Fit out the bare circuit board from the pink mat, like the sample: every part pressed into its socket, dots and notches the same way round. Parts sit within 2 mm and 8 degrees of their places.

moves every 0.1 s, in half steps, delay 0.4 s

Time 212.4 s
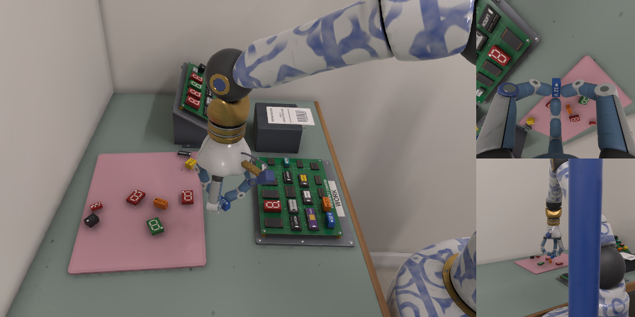C538 R502624378497600499403497474016t500486634i513509632m484509633e573527350

R611514559500546500500
R601520551500542500500
R585524542500536500500
R558526530502526499500
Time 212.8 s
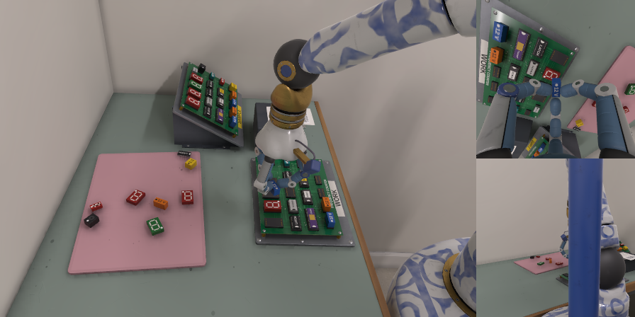C538 R526624390495600499400495508016t500486634i513509632m484509633e588519352

R534526521502518499500
R516516510499510498500
R505506503499504498500
hold
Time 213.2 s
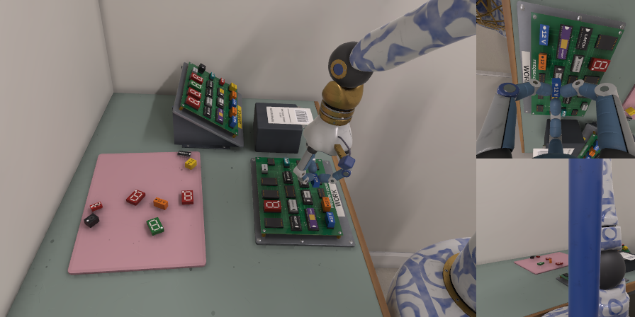C538 R548628401493600500408494538016t500486634i513509632m484509633e598516355

hold
R498508501
R499516503502498499500
R499518503
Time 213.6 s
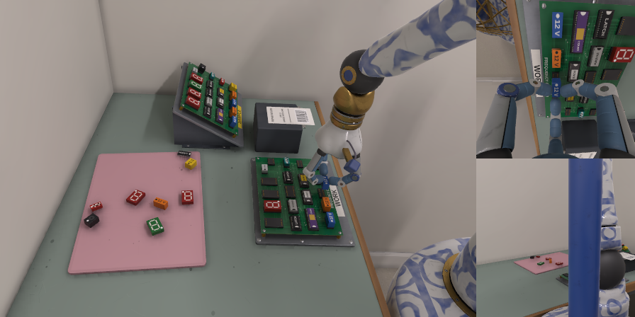C538 R553632404494600500411494546016t500486634i513509632m484509633e597516356

R500516500
R500512500
R500508500
R500506500
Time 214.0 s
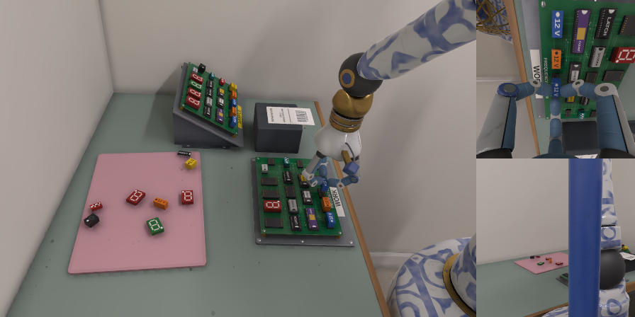C538 R553634404494600501411494546016t500486634i513509632m484509633e596517356

R499506498
hold
hold
R500500500t500503499i498497499
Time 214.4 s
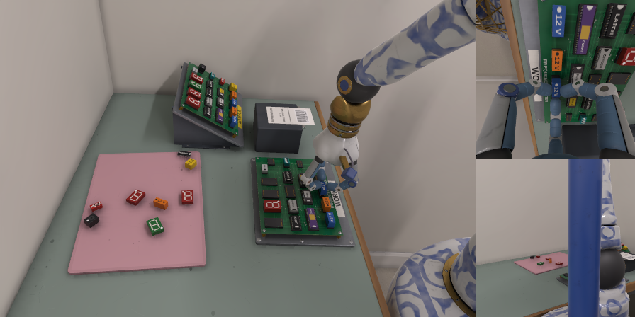C538 R553637404494600501411494545016t500486634i513509632m484509633e593517357

Rt500501500i499499500
Rt500499500i501500500
R498500501t500498500i501501500m499501500
R498496501t500497500i502501500m498501500
R500492500t500497500i502501500m497501500
R500486500i501500500m499500500
R500486500t500498499i501500500m501500500
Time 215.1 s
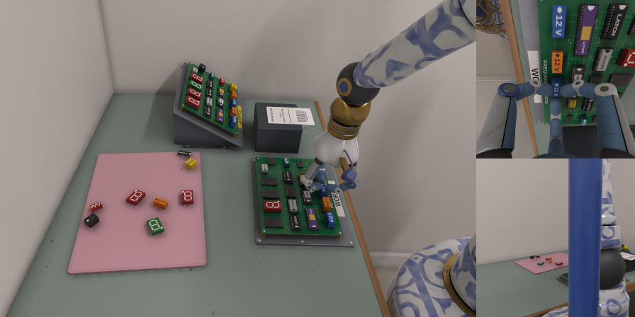C538 R553637404494600501411494545016t500486634i513509632m484509633e593518357

R500490500
Ri501500501
Ri501499501
hold
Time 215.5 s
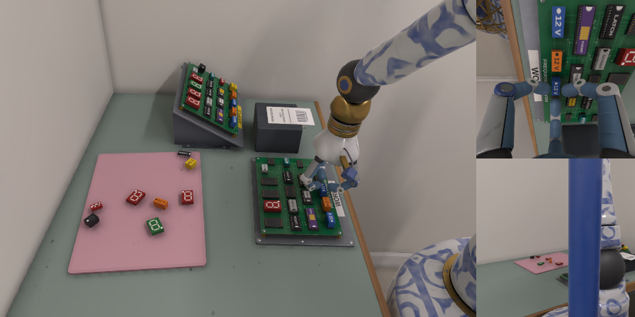C538 R553636404494600501411494545021t500482634i515510632m482510633e594517357

Rt500503500i498498500m502498500
R499500496498500494500t500505500i496497500m504497500
R498500492498500488500t500505500i496497500m504497500
R498500494499500490500t500505500i496497500m504498500
Rt500504500i495498500m504498500
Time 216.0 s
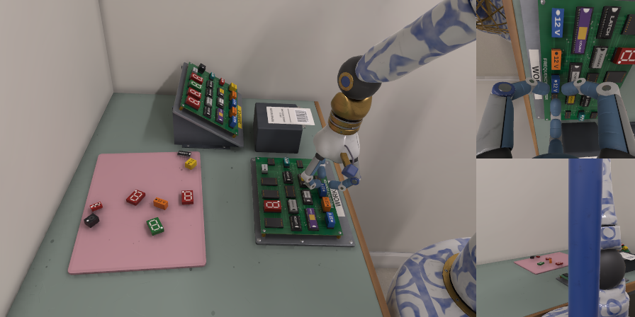C538 R553635404494600501411494545022t500481633i516509633m484510633e595517356

R500500500t500500499i499500499m501500499
Rt500502498i496498497m504498497
Rt500502500i499499500m502499500
R500502500t500501499i498499499m502499499
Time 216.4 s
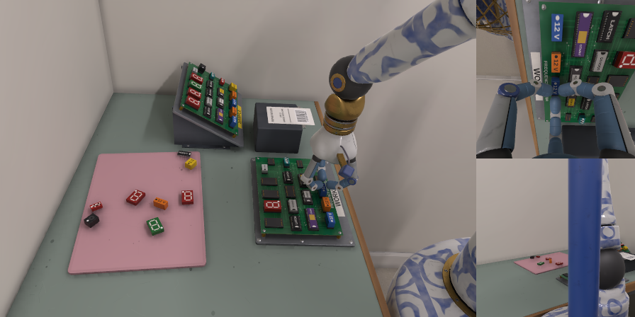C538 R552635403500600500411500545010t500488633i511506633m488507633e593518356

R500506500t500503498i495497497m504498497
R500510500t500501501i500500501m501500501
R500516500t500501500i499500500m501499500
R500520500t500503499i496498498m504497498
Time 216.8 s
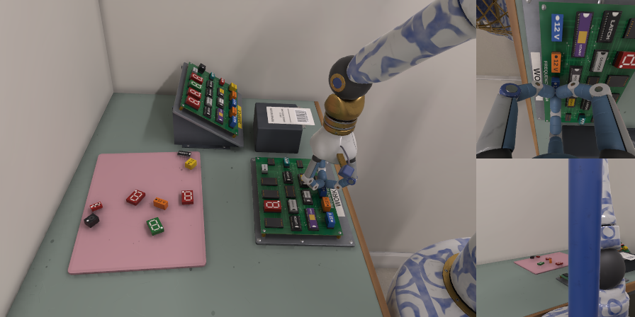C538 R552635403500600500411500545004t500490632i508505632m491505632e592518356

R500524500t500499502i501501502m499500502
R500530500t500499502i499500501m501500501
Rt500502500i496498499m504498499
R500528500t500504499i493496497m507496497
